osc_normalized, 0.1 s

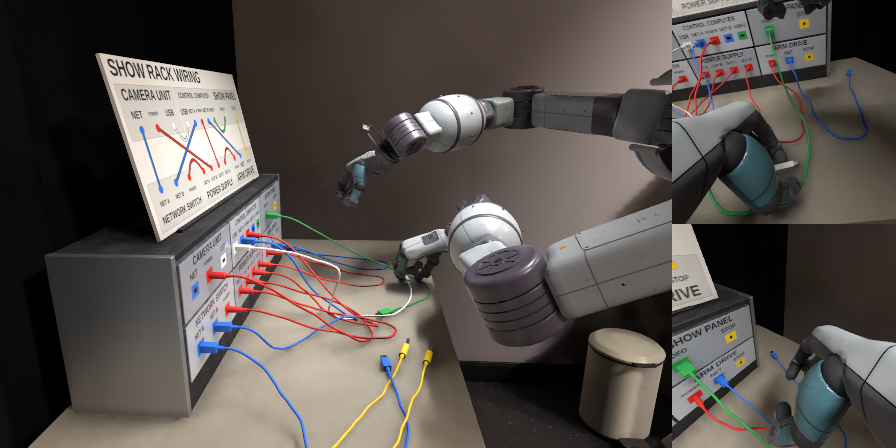R 781 -445 1003, 44 17 -88, 36 -93 0, 21, tips 24 29 133, 25 87 135, 9 54 92. L 599 -386 819, 17 -35 -92, -97 -23 -10, 12, tips 27 -34 150, 24 -80 152, 8 -54 89. Base. Camera 690 763 1275, 9 -96 -26, -100 -9 -1

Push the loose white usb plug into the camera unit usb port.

[0.000, 0.000, 0.000, 0.000, 0.000, 0.000, 0.64, 0.000, 0.000, 0.000, 0.000, 0.000, 0.000, 0.000, 0.000, 0.000, -0.014, -0.008, -0.014, -0.003, 0.007, 0.000, 1.00, 0.000, 0.000, 0.000, 0.000, 0.000, 0.000, 0.000, 0.000, -0.009, 0.000, 0.000, 0.000]
